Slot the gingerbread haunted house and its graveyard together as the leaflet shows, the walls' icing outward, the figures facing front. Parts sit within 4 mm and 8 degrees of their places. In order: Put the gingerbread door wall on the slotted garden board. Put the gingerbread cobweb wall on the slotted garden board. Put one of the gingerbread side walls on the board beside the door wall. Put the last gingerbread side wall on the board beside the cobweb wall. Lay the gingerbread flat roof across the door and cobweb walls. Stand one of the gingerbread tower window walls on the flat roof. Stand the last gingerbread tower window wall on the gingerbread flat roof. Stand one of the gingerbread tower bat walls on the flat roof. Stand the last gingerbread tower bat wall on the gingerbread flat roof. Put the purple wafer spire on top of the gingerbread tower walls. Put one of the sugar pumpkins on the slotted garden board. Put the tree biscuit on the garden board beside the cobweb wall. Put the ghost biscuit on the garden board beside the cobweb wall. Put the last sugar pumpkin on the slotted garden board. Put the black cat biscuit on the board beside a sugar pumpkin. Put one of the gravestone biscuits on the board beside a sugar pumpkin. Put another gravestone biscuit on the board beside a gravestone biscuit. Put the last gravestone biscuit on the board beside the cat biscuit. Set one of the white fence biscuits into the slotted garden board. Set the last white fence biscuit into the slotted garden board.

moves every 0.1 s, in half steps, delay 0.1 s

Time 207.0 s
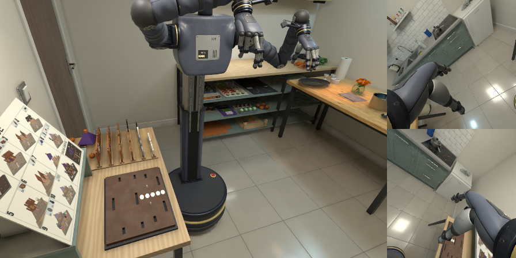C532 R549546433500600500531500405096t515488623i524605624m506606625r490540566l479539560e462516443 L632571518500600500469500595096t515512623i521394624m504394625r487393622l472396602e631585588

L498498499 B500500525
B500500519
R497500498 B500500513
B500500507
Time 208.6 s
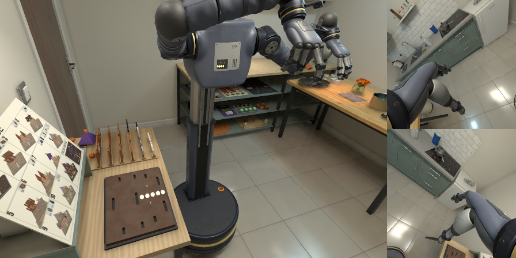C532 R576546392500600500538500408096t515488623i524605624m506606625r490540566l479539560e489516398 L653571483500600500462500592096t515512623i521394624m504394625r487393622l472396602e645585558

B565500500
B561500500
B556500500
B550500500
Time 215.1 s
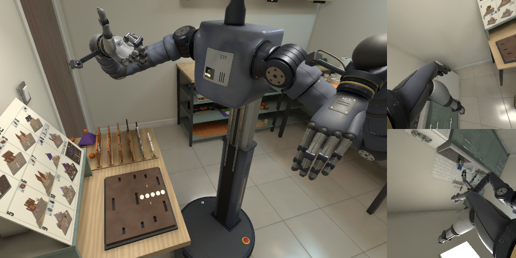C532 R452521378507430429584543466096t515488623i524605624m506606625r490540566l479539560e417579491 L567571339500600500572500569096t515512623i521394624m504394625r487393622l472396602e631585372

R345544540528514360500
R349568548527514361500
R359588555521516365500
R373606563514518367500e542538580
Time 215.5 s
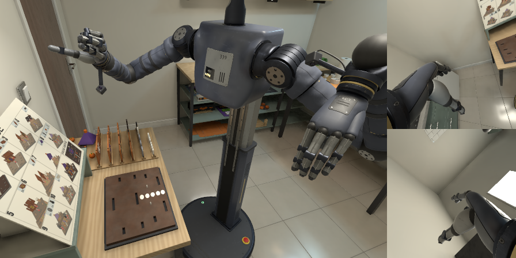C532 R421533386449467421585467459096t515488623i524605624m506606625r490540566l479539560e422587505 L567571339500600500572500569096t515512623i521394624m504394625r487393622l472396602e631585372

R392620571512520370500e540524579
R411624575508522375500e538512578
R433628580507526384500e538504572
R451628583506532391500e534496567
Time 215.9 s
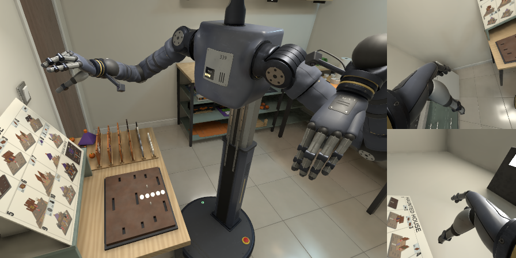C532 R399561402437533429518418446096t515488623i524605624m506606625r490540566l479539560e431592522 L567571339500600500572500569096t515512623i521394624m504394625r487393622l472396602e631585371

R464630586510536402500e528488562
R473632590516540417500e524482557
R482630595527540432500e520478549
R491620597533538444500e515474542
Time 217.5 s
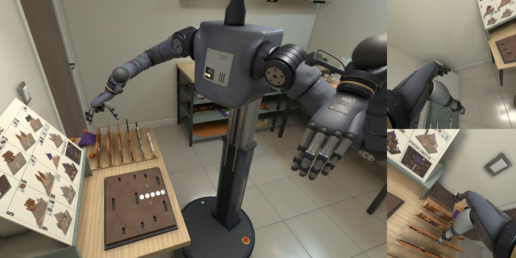C532 R400627462500600499407500464096t515488623i524605624m506606625r490540566l479539560e442578550 L567571339500600500572500569096t515512623i521394624m504394625r487393622l472396602e631585371

R500502500t500501500i500499500m500499500
R499514502t500509501i500488501m500491500
R496532505501500498500t500511501i500485501m500488500
R494558508501502498500t500514501i500487500m500488500
R493578512t500512500i500488500m500488500
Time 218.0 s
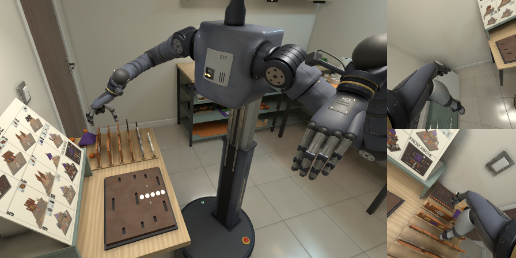C532 R400632462500600500407500464081t515498624i524592625m506596625r490540566l479539560e443582550 L567571339500600500572500569096t515512623i521394624m504394625r487393622l472396602e631585371

R492588514502502501500t500512500i500488500m500488500
R491586511t500513500i500488500m500488500
R495566506t500512500i500488500m500488500
R499542504t500510500i500488500m500488500
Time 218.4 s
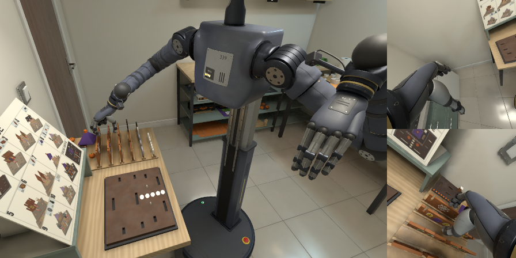C532 R398648465500600501406501465054t515511624i524579625m506583625r490540566l479539560e448588549 L567571339500600500572500569096t515512623i521394624m504394625r487393622l472396602e631585371

R500520503t500509500i500495500m500488500
Rt500509500i500495500m500495500
R500500500t500503500m500495500
Rt500504500i500497500
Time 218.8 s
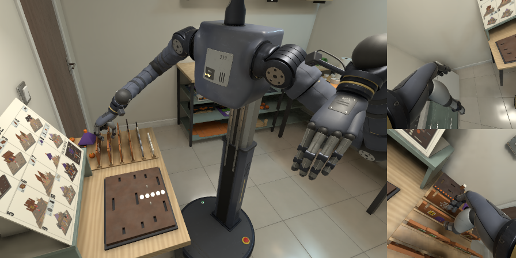C532 R398654465500600501406500465030t515524625i524568625m506569625r490540566l479539560e450591548 L567571339500600500572500569096t515512623i521394624m504394625r487393622l472396602e631585371

R500502500t500503499m500497499l500501499
R500510500497502500500t500503500i500496500m500497500
R498520499t500504500i500495500m500495500
R500526500t500504500i500494500
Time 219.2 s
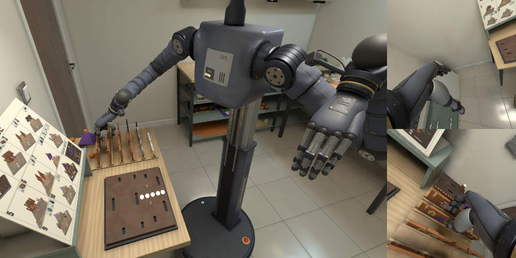C532 R398655465500600500406500466022t515528624i524565626m506565625r490540566l478539559e450592548 L567571339500600500572500569096t515512623i521394624m504394625r487393622l472396602e631585371

R500526500t500504500i500494500m500495500
R500522500t500504500i500494500m500495500
R498516499t500504500i500494500m500495500
R500512500t500504500i500494500m500495500
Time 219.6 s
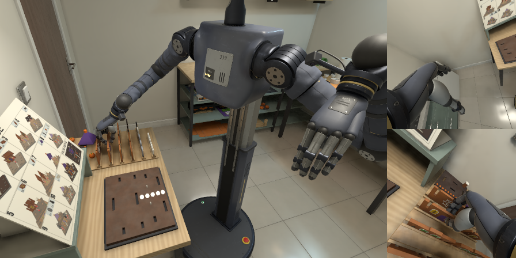C532 R398661465500600500406500466009t515533624i524556626m506558625r490540566l478539559e452595546 L567571339500600500572500569096t515512623i521394624m504394625r487393622l472396602e631585371

R500508500t500505500i500495500m500495500
Rt499500500i500499499m500495500
Rt500505498i499495498m500499499
Rt501511496i498494497m500498497r500501498l501500498
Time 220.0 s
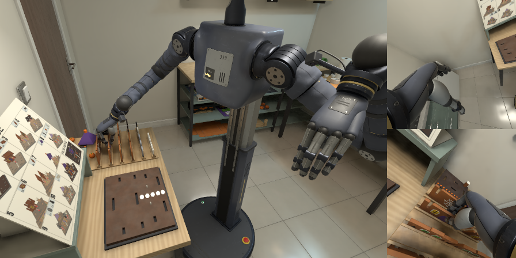C532 R398662465500600500406500466004t515534625i525553627m506554626r490540566l478539559e452596546 L567571339500600500572500569096t515512623i521394624m504394625r487393622l472396602e631585371

Rt502517494i498495497m500497497r500500497
Rt502516495i499496498r500500497l501500497
Ri499495498r500500497
Rt502514496r500500497l500500498
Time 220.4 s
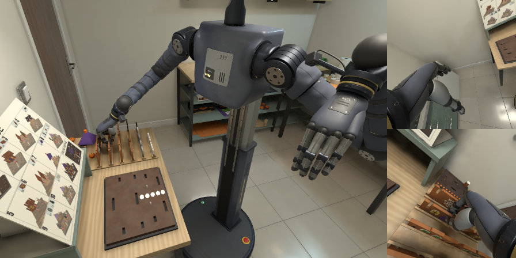C532 R398662465500600500406500466002t515534624i523551626m506552624r490540563l479539557e452596546 L567571339500600500572500569096t515512623i521394624m504394625r487393622l472396602e631585371

Rr500500497l500500498
R500492500
R500478500r500501497l500501498
R506456492
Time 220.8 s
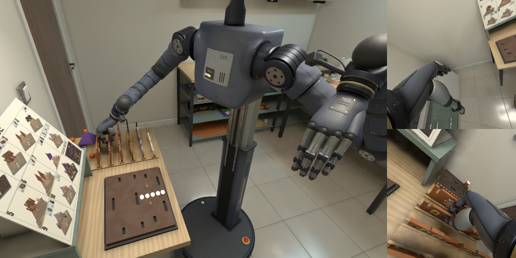C532 R398662465500600500406500466003t515534625i524551626m506552624r490540560l479540554e452596546 L567571339500600500572500569096t515512623i521394624m504394625r487393622l472396602e631585371

R517436478
R531428453500502500500i499497498r499501498l500501498e481502483
R549434427
R563446409500502500500
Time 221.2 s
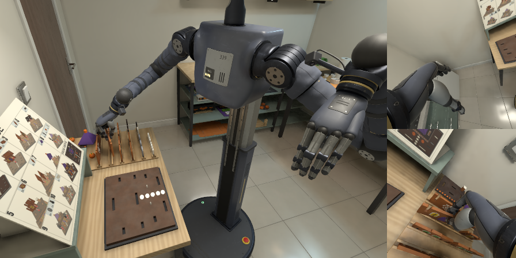C532 R401649460500600499406500467002t514534625i524550626m506553624r490541557l479541552e449594546 L567571339500600500572500569096t515512623i521394624m504394625r487393622l472396602e631585371

R566454405500504500500t504515495m499495498r500502499
R569468401500504500500
R570488400
R571508398500502500500
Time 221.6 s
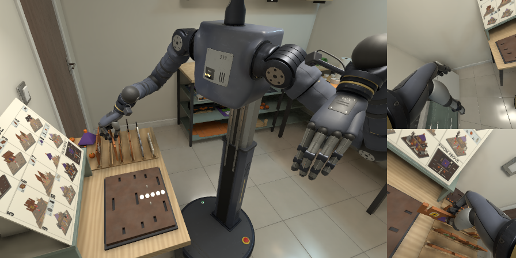C532 R416640440500600499405499469002t514535624i524550626m506553625r490543556l478541551e449608527 L567571339500600500572500569096t515512623i521394624m504394625r487393622l472396602e631585371

R570522400500504500500e524548390
R570530400e530538396
R569532401499502502500e537530400
R569532404499504502500e541524405
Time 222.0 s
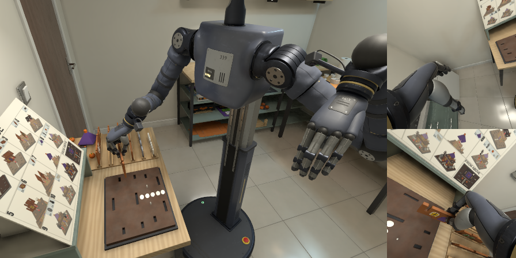C532 R431644418499600500404499471002t514535624i524550626m506553625r490543556l478541551e454618503 L567571339500600500572500569096t515512623i521394624m504394625r487393622l472396602e631585371

R567530410e540516409
R554528423500502500500e536508424
R540524442e529504446
R527524465
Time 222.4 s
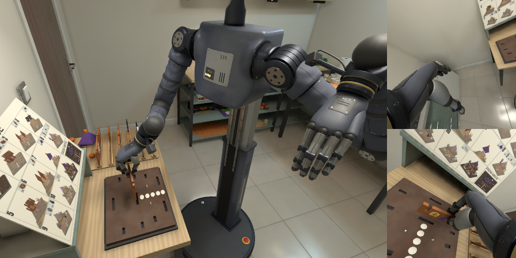C532 R445650398498600500404498473002t514535624i524550626m506553625r490543556l478541551e463622484 L567571339500600500572500569096t515512623i521394624m504394625r487393622l472396602e631585371

R513526483
R504522495
hold
hold
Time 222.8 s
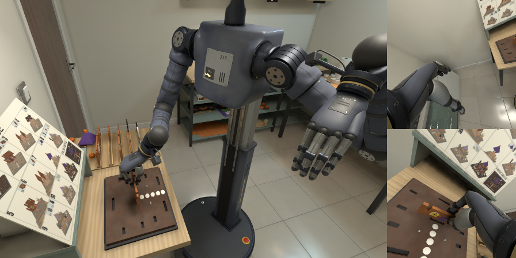C532 R448655393498600500404498473002t514535624i524550626m506553625r490543556l478541551e466623479 L567571339500600500572500569096t515512623i521394624m504394625r487393622l472396602e631585371

hold
hold
R500502500500504500500
R500506500501508498500t505515495
R500510500502510497500
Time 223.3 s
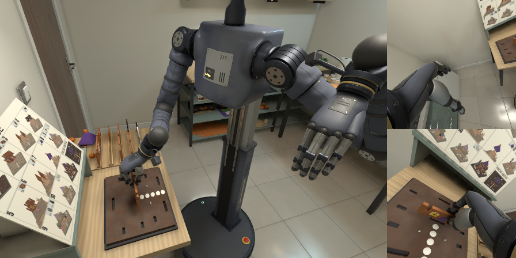C532 R448656393498600500403498474002t514535624i524550626m506553625r490543556l478541551e466623479 L567571339500600500572500569096t515512623i521394624m504394625r487393622l472396602e631585371

R500512500504508498500
R500510500
R500510500
R500512503
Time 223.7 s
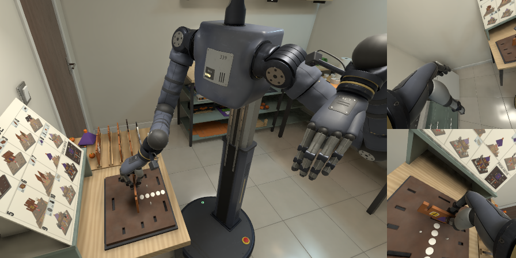C532 R448658393500600502402500480002t515535624i524550626m506553625r490543556l478541551e468623478 L567571339500600500572500569096t515512623i521394624m504394625r487393622l472396602e631585371

R500512503
R500510500
R500510500
R500508500
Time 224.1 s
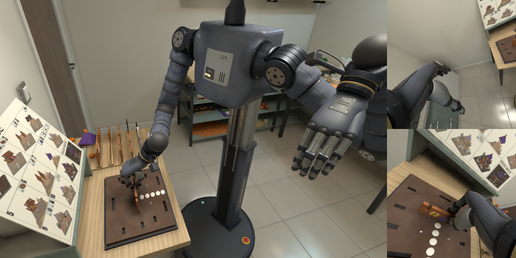C532 R448661393500600502402500480002t515535624i524550626m506553625r490543556l478541551e468623478 L567571339500600500572500569096t515512623i521394624m504394625r487393622l472396602e631585371

hold
R500502500
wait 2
Rt503508498i500499500m500497499
R500504500t501500500i500501500m500499500
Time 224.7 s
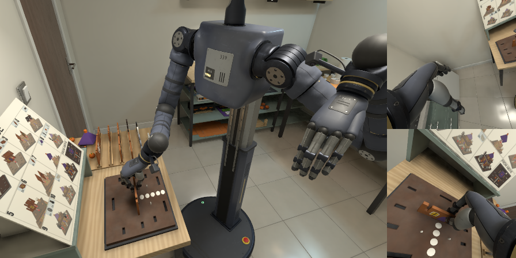C532 R448662393500600502402500480002t515535624i524550626m506553625r490543556l478541551e469623478 L567571339500600500572500569096t515512623i521394624m504394625r487393622l472396602e631585371

Rt500498500i500501500m500502500
R500500500t500497500i500504501m500503500
R500496500t500497500i500506501m500505500
R500492500t501494499i501513500m500508500r500499502l500499501
